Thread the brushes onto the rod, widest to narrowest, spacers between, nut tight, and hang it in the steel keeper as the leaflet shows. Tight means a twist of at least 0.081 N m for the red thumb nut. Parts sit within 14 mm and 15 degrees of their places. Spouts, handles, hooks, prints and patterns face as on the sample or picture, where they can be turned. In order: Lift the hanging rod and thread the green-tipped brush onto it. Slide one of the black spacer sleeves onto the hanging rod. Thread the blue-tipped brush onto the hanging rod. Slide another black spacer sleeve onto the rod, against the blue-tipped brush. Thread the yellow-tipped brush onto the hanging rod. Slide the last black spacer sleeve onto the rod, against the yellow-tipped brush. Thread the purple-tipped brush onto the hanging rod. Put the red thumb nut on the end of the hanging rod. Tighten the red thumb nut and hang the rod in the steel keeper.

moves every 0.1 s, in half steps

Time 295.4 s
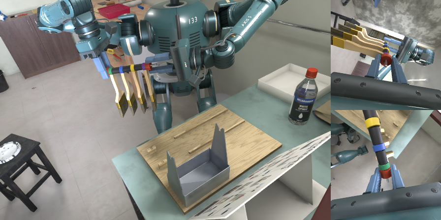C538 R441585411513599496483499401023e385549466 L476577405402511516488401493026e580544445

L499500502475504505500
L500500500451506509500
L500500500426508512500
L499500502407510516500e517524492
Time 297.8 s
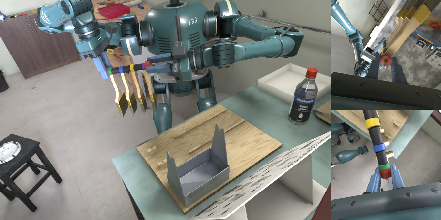C538 R441585411513599497484499401023e386550466 L476577405402511515489531406026e591585437

L499500502397512517500
L499500502398512518500e488534497
L499500502397512517500
L499500502397512517500
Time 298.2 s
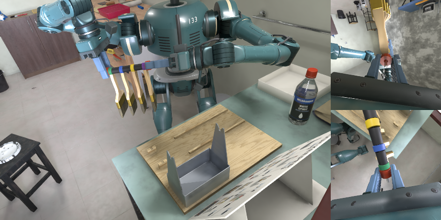C538 R441585411513599496484499401023e385549466 L476577405402511515481453414026e589593437

L500500500397512517500
L500500500397512517500
L500500500398512518500e486528500
L499500502398512518500
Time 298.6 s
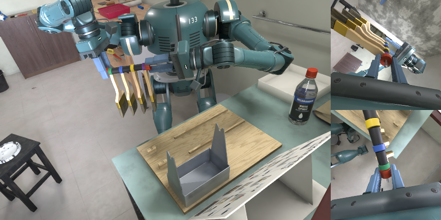C538 R441585411513599496483499401023e385549466 L476578404402511516485405474026e586600437

L499498502397512517500
L499498502399512516500
L499500502417510515500
L500500500438508512500
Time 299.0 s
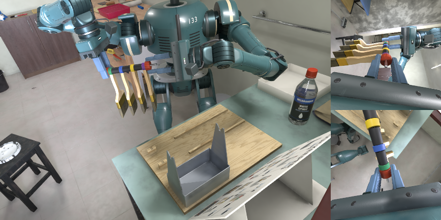C538 R441585411513599497483499401023e385549466 L476578405402511516496409541026e582606437

L500498500465504506500
L499498502
hold
hold
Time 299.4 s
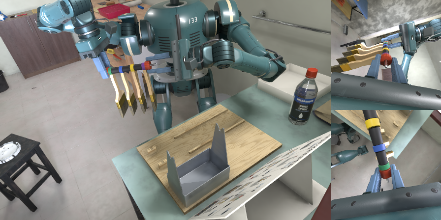C538 R441585411513599496483499401023e385549466 L476578405402512515498414550026e581607437

L500500500502502501515
hold
hold
hold
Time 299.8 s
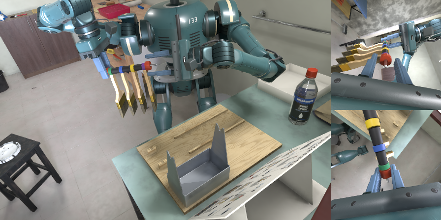C538 R441585411513599496483499401023e385549466 L476578405402511516498413550041e581608437

L500500500503498499500
L500500500524496496500e510488499
L500500500549496491500
L500500500574492488500
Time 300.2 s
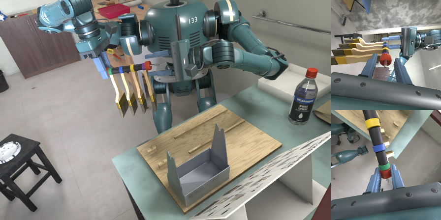C538 R441585411513599496483499401023e385549466 L476578404402512516493404526041e582605437

L500500500593490484500
L502498501602490482500
L502500501603488483500
L500500500602488482500e519466500
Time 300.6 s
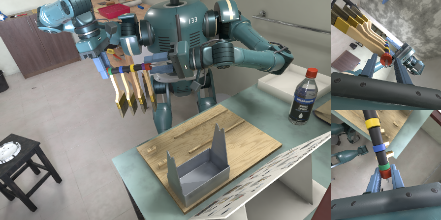C538 R441585411513599496483499401023e385549466 L476578405402511516482415451041e585600437

L500500500602490482500
L500500500603488483500
L500500500603488483500
L502500501601490484500
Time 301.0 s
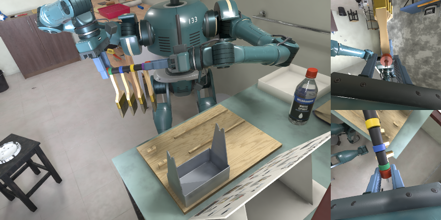C538 R441585411513599496483499401023e385549466 L476577405402511517481477404041e588593437

L500500500602490482500e511464502
L500500500602488482500
L500500500602488482500
L499500502603488483500
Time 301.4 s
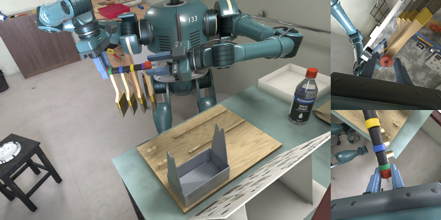C538 R441585411513599496483499401023e385548466 L476577405402511517492553416041e591586437

Re501500503 L500498500603488483500e507458504
L502500501602490482500
L501500498602488482500
L500500500602488482500
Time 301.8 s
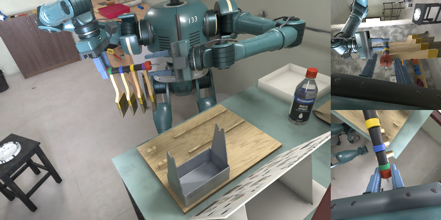C538 R441585411513599496483499401023e385548466 L476577405402511516507597479041e592577438

L499500502602490482500
L499500502603490483500
L500500500603488483500
L500500500602488482500e495456508
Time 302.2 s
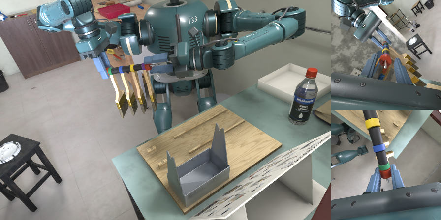C538 R441585411513599496483499401023e385548466 L476577405402510516518582555041e591570439

L500500500602490482500
L500500500602490482500
L500500500602490482500
L499500502602488482500
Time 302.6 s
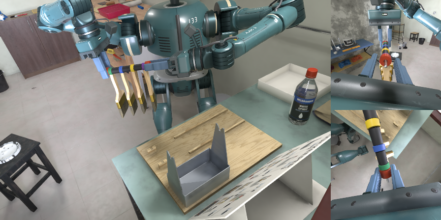C538 R441585411513599496483499401023e386549466 L476577405402511517518516597041e589561440

L499498502601488484500
L502500501601490484500e486464507
L502500501602490482500
L500500500602488482500
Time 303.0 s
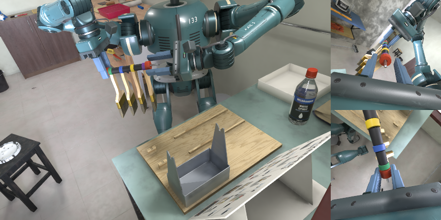C538 R441585411513599496483499401023e385549466 L476577405402511517507442581041e586553442

L499500502601490484500
L500500500582492486500
L500500500561494489500
L500500500535496494500
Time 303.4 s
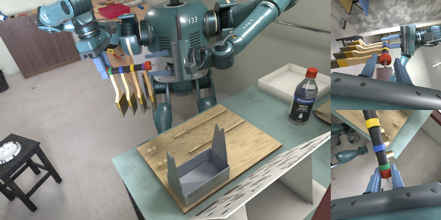C538 R441585411513599496483499401023e385549466 L476577405402510517497407537041e583548443

hold
hold
L500500500500500500497
hold
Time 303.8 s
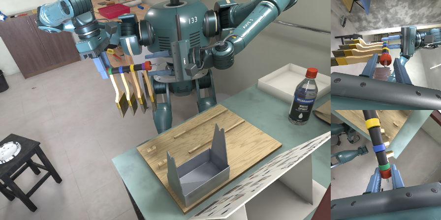C538 R441585411513599496483499401023e385549466 L476577405402510517496406535038e583548444

L500500500500500500497
hold
L499500502497500501497
Le496494502
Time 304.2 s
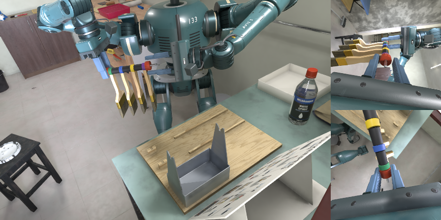C538 R441585411513599496483499401023e385549466 L476577405402510517496407536033e583548443

L502500501500500500497
hold
L500500500500500500497
hold
